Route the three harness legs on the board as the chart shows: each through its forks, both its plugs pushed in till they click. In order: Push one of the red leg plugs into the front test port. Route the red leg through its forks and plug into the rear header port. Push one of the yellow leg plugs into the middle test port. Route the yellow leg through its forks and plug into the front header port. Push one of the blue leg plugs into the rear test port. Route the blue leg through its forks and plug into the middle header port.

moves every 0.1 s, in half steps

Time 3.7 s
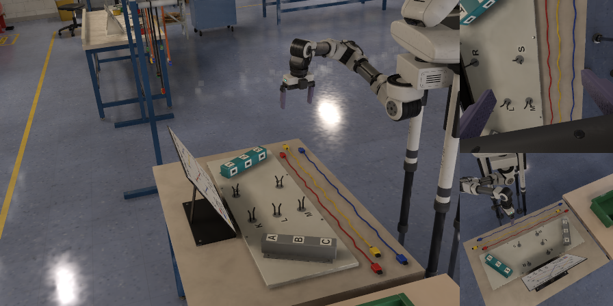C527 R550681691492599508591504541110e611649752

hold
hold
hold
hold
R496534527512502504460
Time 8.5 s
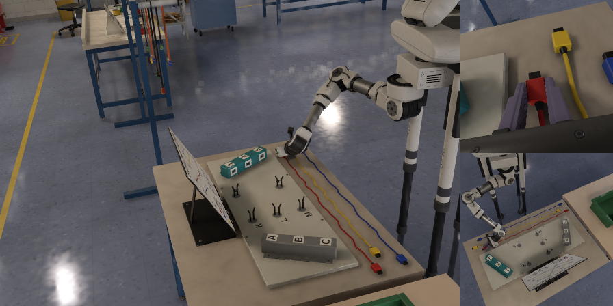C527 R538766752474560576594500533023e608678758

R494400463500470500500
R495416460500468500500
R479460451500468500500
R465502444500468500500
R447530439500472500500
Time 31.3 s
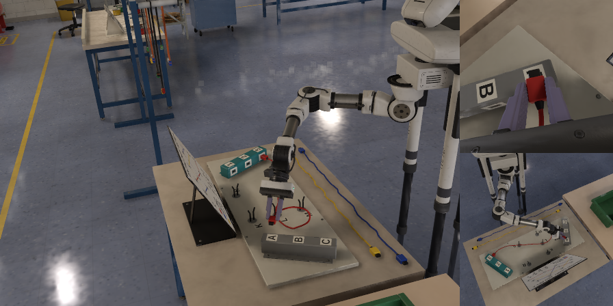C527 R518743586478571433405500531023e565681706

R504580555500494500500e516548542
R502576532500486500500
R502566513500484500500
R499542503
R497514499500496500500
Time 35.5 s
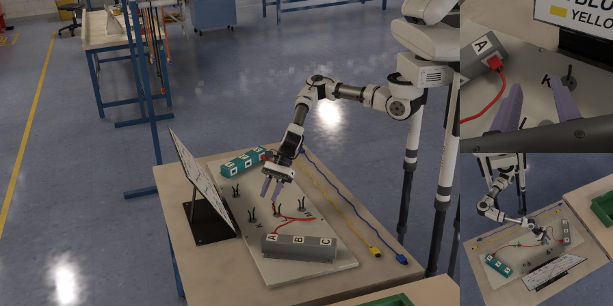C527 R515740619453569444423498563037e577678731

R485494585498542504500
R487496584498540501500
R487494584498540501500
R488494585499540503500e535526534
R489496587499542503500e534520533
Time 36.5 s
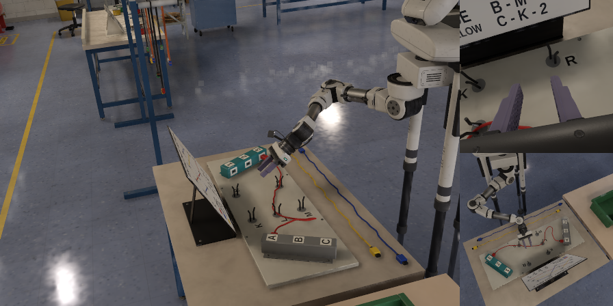C527 R510738663425565488483499599037e596691750

R509500593499542503500e537516526
R516502595499542503500e533508521
R519502596501542502500
R523502598501542502500
R526502599501540502500
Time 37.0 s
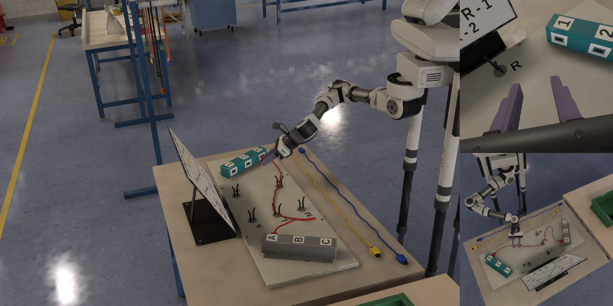C527 R514738685424563512516500599037e605694756

R533506599503540501500
R536506599503542501500e537504519
R538506600503542501500
R539506601501542502500
R544508601501542502500
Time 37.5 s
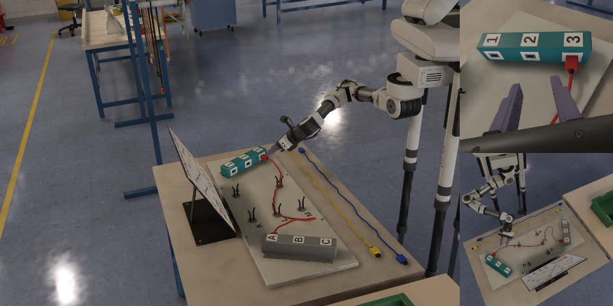C527 R524740713434562541553500585037e616696761

R545508600501542502500e538484518
R545508600503542501500e528458517
R545506602503542501500e522438514
R547508601502542499500e524436515
R545506600501542502500e521440510
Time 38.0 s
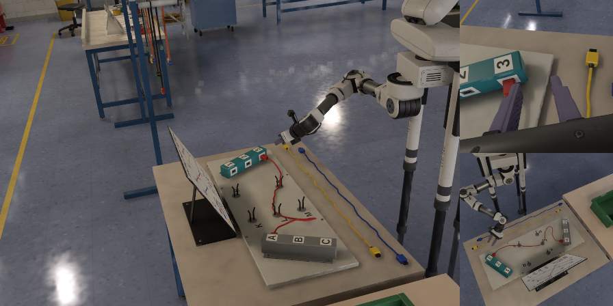C527 R535742738452561563579499561037e624687765

R547506598501542502500
R546508597501540502500e519456504
R543512592501542502500e504448499
R537518584503538501500e499462498
R526534567500526500500e506502501
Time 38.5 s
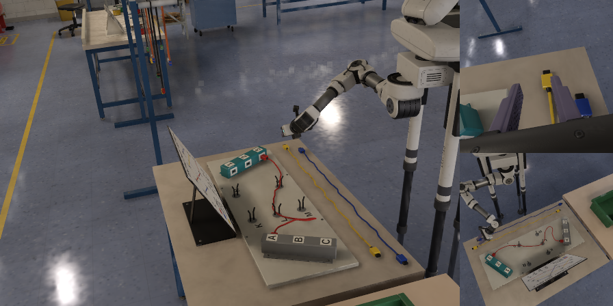C527 R545745761475560576595500531037e628676766

R513550552500512500500e509524503
R503562537e504534502
R498564526e496532501
R496542515e496524498
R498518504e497510499
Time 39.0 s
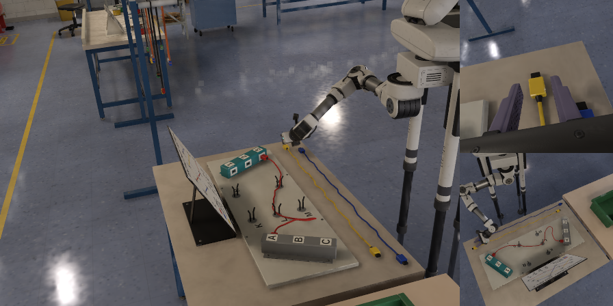C527 R546758769478560577596500528037e629683766

hold
hold
R500500500
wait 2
R498500501
hold
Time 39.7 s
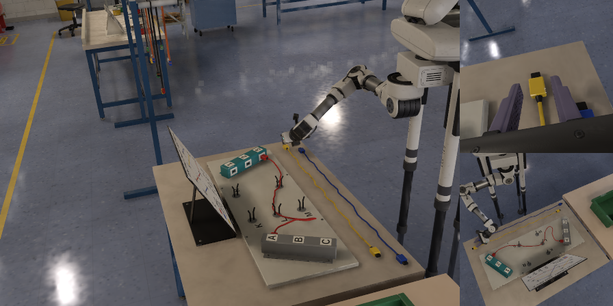C527 R546758769477560577596500528037e629683766

R498502501
hold
hold
hold
R497518509
R492534520
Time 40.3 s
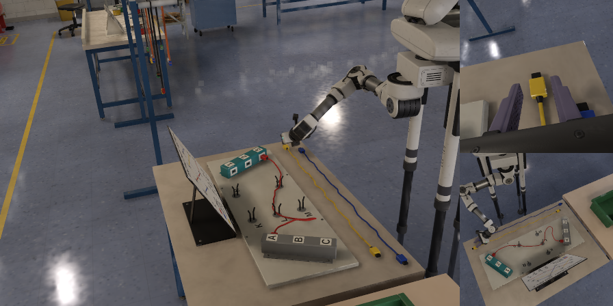C527 R545758769477560577596500528037e629683766

R490546524
R488542522
R493528514
R497510507500500500500
hold
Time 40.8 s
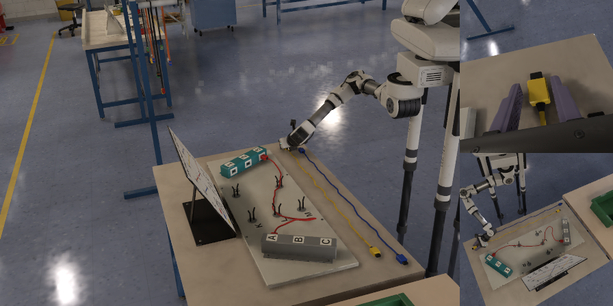C527 R543767774477560577596500528037e627688766

R502500499500500500463
R500500500
hold
hold
hold
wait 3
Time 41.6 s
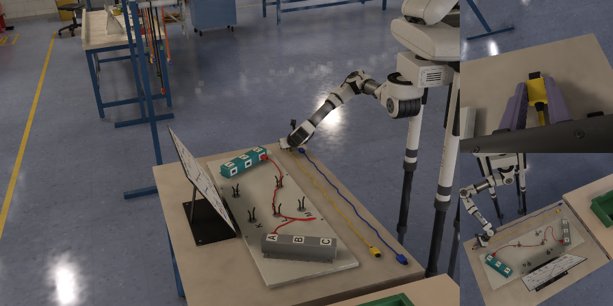C527 R543768774478560577596500528023e627688766

R504468471500494500500
R507436439499488498500
R508418422499482498500
R505422422500482500500
R491432422500482500500
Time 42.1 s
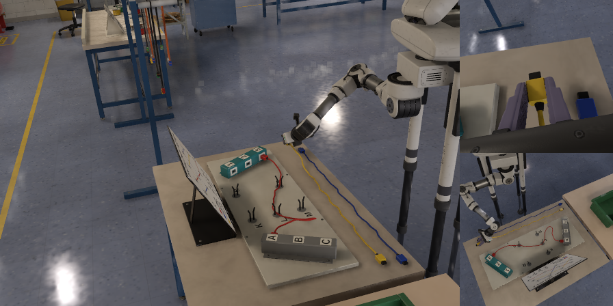C527 R545756762471560574593500537023e629680766

R476442422500484500500e469470490
R457456423499482498500e454476485
R440468422499482498500e442484481
R424478423500480500500
R417486423498480501500
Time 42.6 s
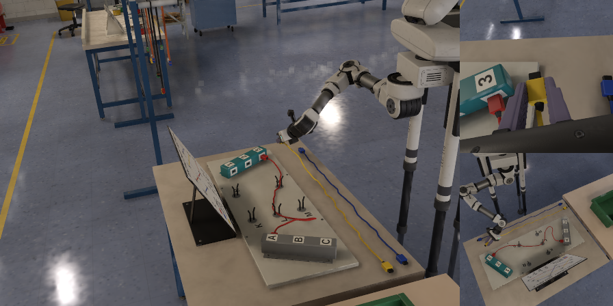C527 R536743742460561569586499551023e617675762

R413488421498480501500
R414490423499482498500
R419502427500482500500
R428520436498482501500
R443546447501484502500
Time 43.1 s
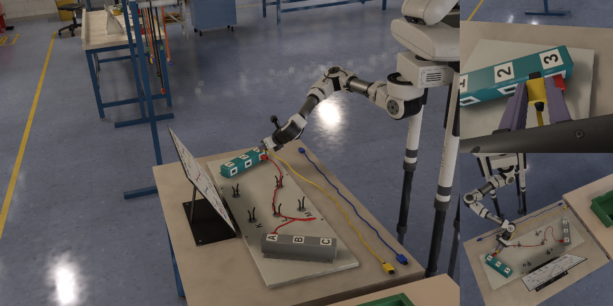C527 R513743722449561560576500565023e599678753

R456566460501488502500
R467570469501490502500e468540474
R474560476501492502500e475532478
R485536486e483514485
Re494506494
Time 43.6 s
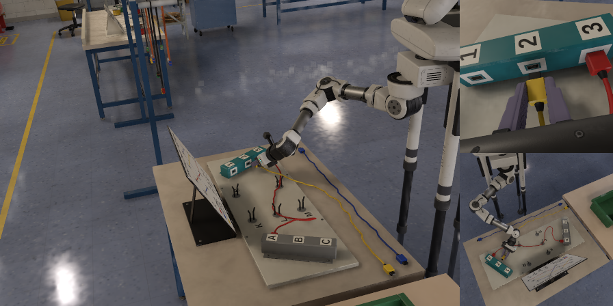C527 R505757714444560557571500571023e591687746

hold
hold
hold
hold
R493502504
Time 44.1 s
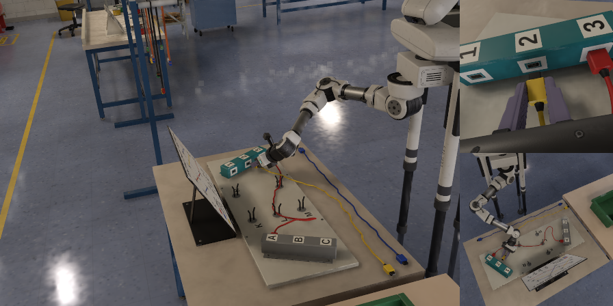C527 R505757714444560557571500571023e591687746

R490502509498502501500
R486504515
R487504513498502501500
R490506509
R493508507
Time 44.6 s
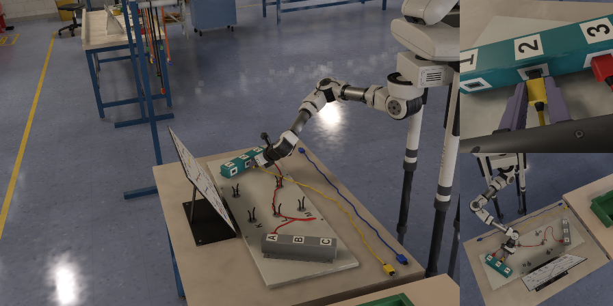C527 R502758717444560557572501570023e591688746

R495508503
R495506503
R491504508
R487498516
R481500522
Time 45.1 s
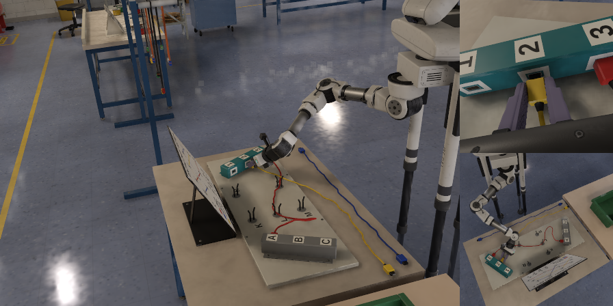C527 R500759718444560557572501570023e591688746

R480500523
R482500520
R489500512
R496500505
R503500498
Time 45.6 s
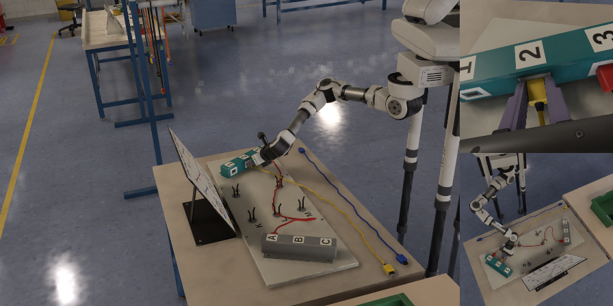C527 R499759719444561557572501570023e591688746

R505500497
R505500497
hold
hold
R503500501500500500514
R501500502
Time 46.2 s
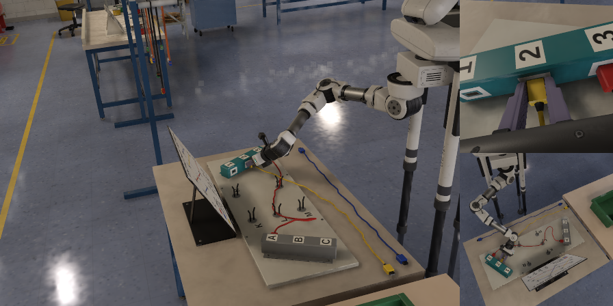C527 R499759719443560557571501570023e591688746

hold
R502494499
R510462491
R519428478
R524416464500498500500
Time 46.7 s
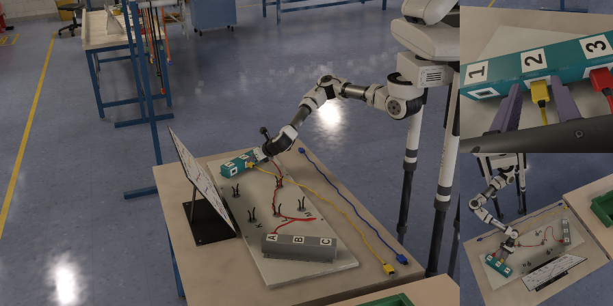C527 R501752717443560557571501570037e592684747

R525430454499494498500
R519454439501480497500e498460497
R515472425501468497500
R512486415501462497500
R512494410499460498500
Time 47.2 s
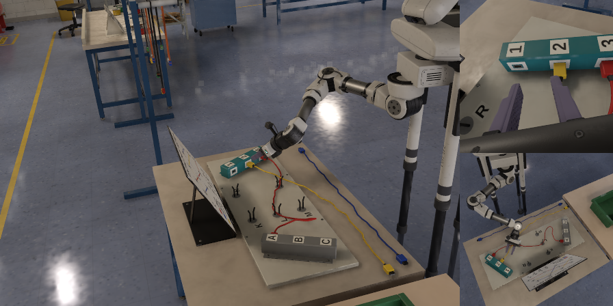C527 R506740699433561543554500584037e592676747

R511498406499460498500
R514496406499460498500e491490490
R514496406499460498500e488486486
R514496406502460499500
R514496406499460498500
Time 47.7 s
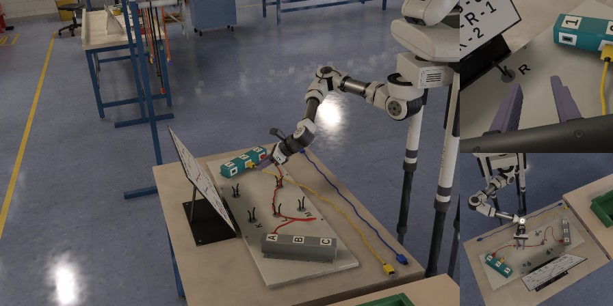C527 R510739675423561518522499598037e589674744

R517496407499460498500
R517496407499460498500e485490486
R518496406501458497500e483486482
R518496406501460497500e481488479
R522498408499460498500e483492478
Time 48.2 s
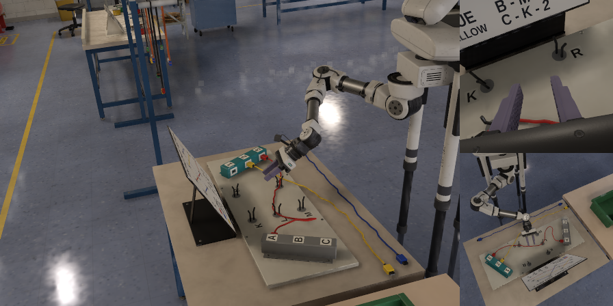C527 R515739651423563491487499599037e585672740

R525496408499460498500
R530496412499460498500
R537498412499460498500e484492480
R542500412499460498500e483490478
R546500414499460498500e483490478
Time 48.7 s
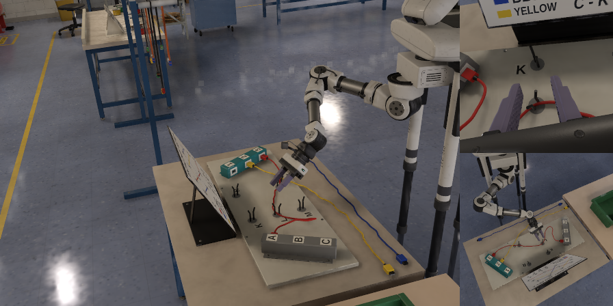C527 R524738629432564465454500589037e581670735

R549502416499460498500e483494478
R556502419499460498500e484494480
R562504420497460499500e483498475
R567504421498460501500e481498472
R571504423498458501500e481498472
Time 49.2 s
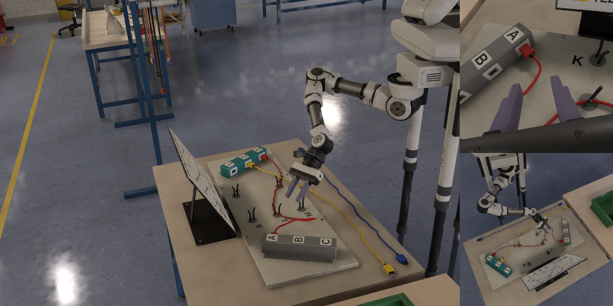C527 R539739608448563443426500567037e576669728

R577504424497458499500e480500467
R579506427497460499500e480500463
R583506427497460499500e478500460
R586508427498460501500e475504456
R586508427498460501500e475520459
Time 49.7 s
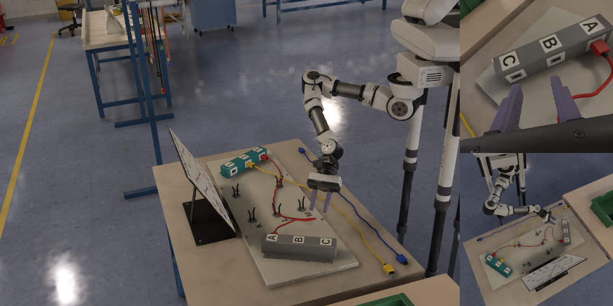C527 R560740590471562427407501538037e571669718

R586508430497460499500e476518454
R586506430497460499500e476504439
R586506430498460501500e475486427
R586506430498460501500e478484421
R584508431497460499500e482482416
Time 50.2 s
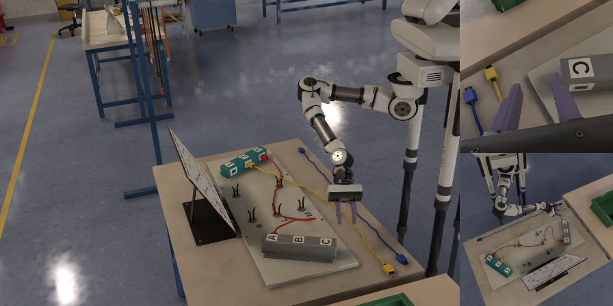C527 R582742572498561421400501503037e564670702

R585508433497460499500e484482412
R583506434497460499500e489486409
R580512439498460501500e493484408
R568522444498464501500
R551534454498476501500
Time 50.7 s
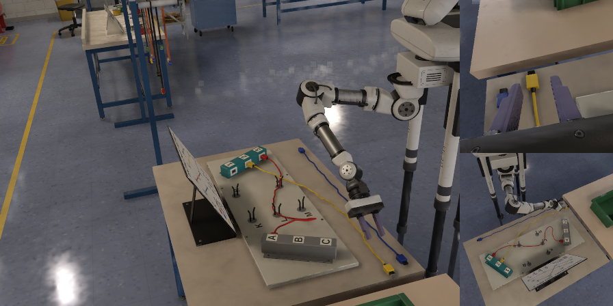C527 R601746557523559423404500471037e562666679

R535548462
R520562472
R510564476
R505544487
hold
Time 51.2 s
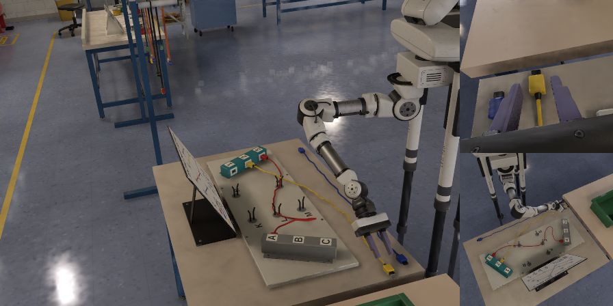C527 R606759551525559423405500469037e561681671

hold
hold
R499500498
R504510492500504500500
R514526478500510500500
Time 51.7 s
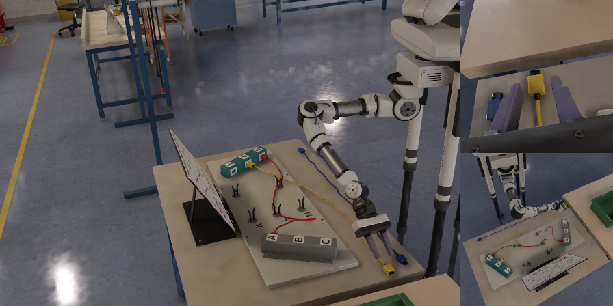C527 R606760550524559423404500471037e561683671

R518538473502512499500
R514544474e510584491
R508534483e509560496
R503518491e506534498
Re502506499
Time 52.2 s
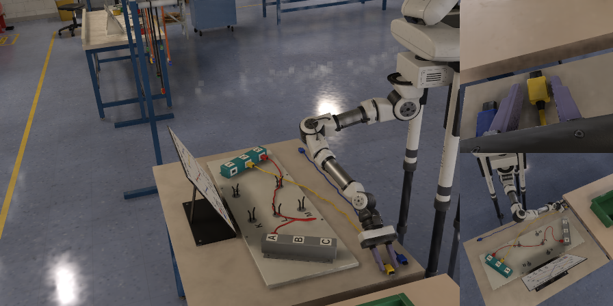C527 R608767545520560422403500475037e563699669

hold
R501500502500500500463
hold
hold
hold
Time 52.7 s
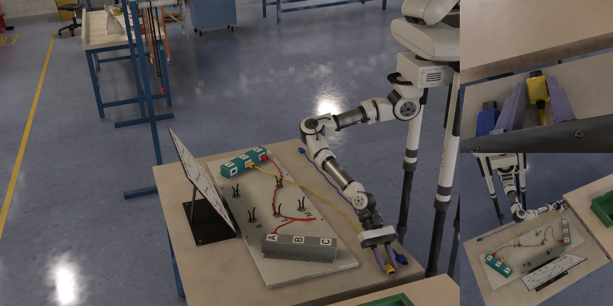C527 R608767546520560422403500475023e563700669

hold
hold
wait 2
R497464502498502501500e495472503
R494426506e490440509
R491398516500506500500e489424519
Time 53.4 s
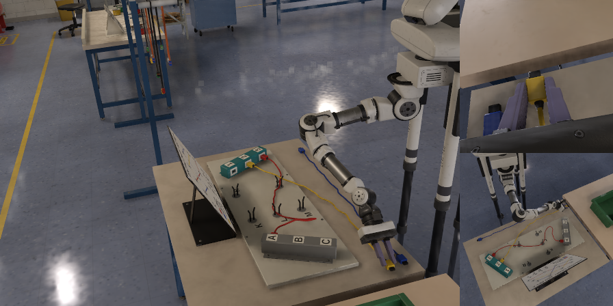C527 R608761546519559422403500476023e562694670

R488392522502510499500e491426533
R485388527500512500500
R484388530500512500500e500412539
R484388530500512500500e504404541
R484388530500512500500e511402538
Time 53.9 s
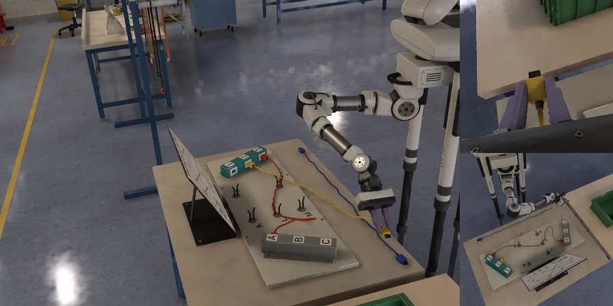C527 R605735552513559421401500484023e561673680

R484388530500512500500e517404544
R484388530500510500500e526398543
R486388529500510500500e525420548
R485388527500512500500e516464552
R484388530500512500500e513484552
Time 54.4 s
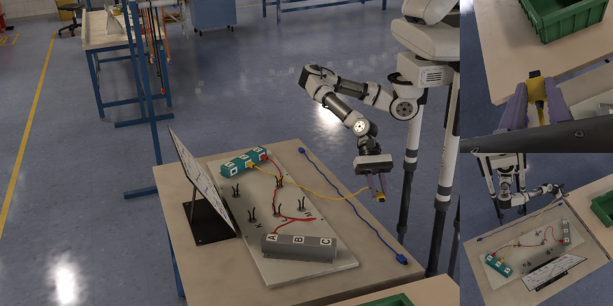C527 R600704561504560420400500495023e566654692

R484388530500512500500e511492545
R484388530500512500500e513488537
R485388527500512500500e514482532
R483388528500512500500e507494522
R482390527500512500500e506494515
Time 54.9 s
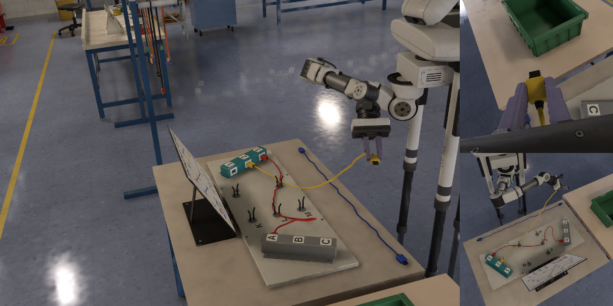C527 R597679568496560420400500505023e569650701

R475396524500512500500e512480514
R468402517498512501500
R458414509498512501500e508480502
R446428498497514499500e493504483
R432444485496516501500e490508475
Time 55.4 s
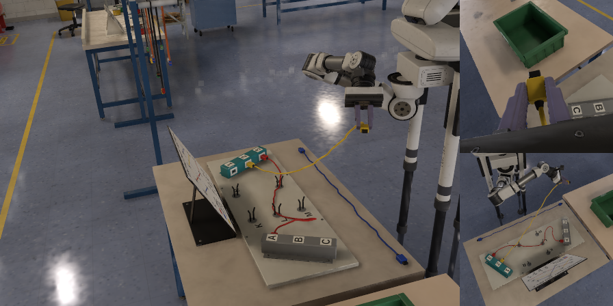C527 R587653573487559420401500516023e571647702

R419456477494518502500
R407468469493520504500
R399478462492520503500
R394490458492520503500
R393498459492518503500
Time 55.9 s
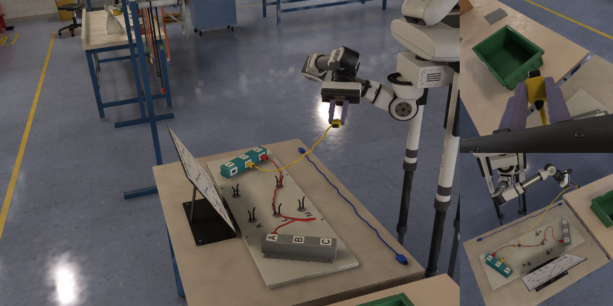C527 R564645564473555421405500532023e570646695

R392506462493518504500
R394514465492516506500
R397524468490514507500
R400532473488512508500
R401538478490510509500
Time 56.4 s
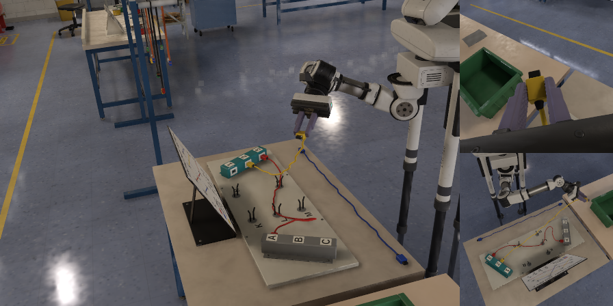C527 R538649556461548421410499544023e567650688

R403544481491510508500
R403548481491510508500
R404548483488510508500
R404548483488510508500
R404548483490510509500
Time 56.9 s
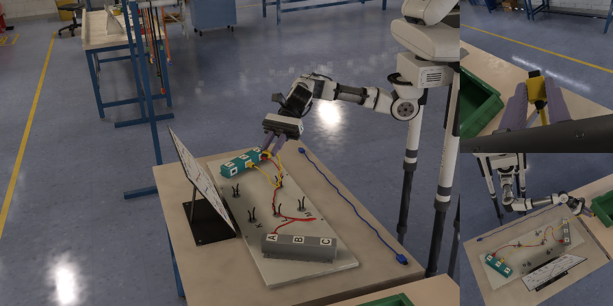C527 R513661551451538421414497552023e563661683

R404548483491510508500
R404548483491510508500
R404548483490510509500
R404548483490510509500
R404548483488510508500
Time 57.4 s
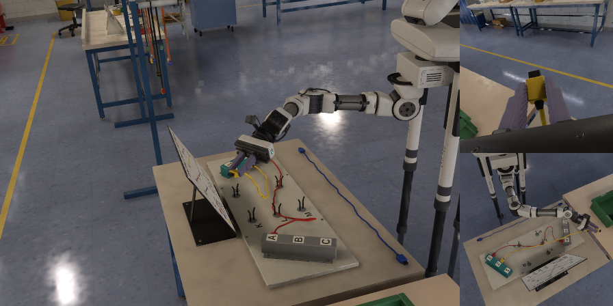C527 R491671547443529423419496558023e561673673

R404546483488510508500
R404548483490510509500
R411544483491510508500
R442530489
R478510496497504502500
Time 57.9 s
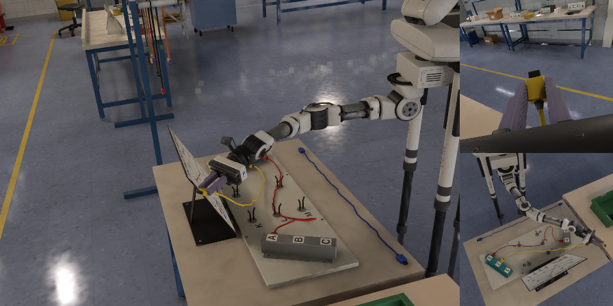C527 R468683543436519426424496565023e563680656

hold
R502498499
hold
hold
hold
